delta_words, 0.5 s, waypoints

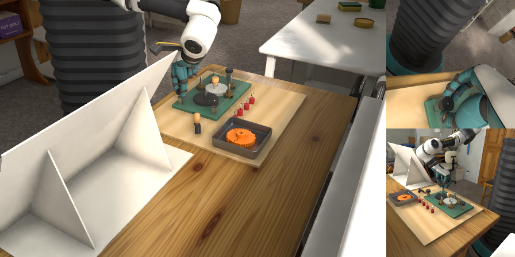R -31 486 925, 0 100 0, -29 0 96, 17, tips 14 31 124, 24 64 125, 7 62 125, -10 43 56, -22 41 51. Base. Camera 550, 0 56 83, 100 -1 0

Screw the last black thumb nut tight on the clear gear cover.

R left 3 down 1 cw 45 close 15t504513497i499493498m499495499r500500500l500500500 B500500500
